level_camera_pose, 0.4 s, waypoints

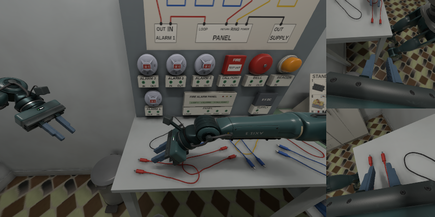R -24 361 265, -70 71 10, 15 1 99, 28. L -345 284 296, 67 71 -22, -31 0 -95, 28. Base. Head -2 31. Camera 424, 0 52 85, 100 0 0
R494590316430571510515501599028 L414571324567571478469500405028 B500500500 E500500

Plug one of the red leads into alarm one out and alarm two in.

R480604321430571510515501599028
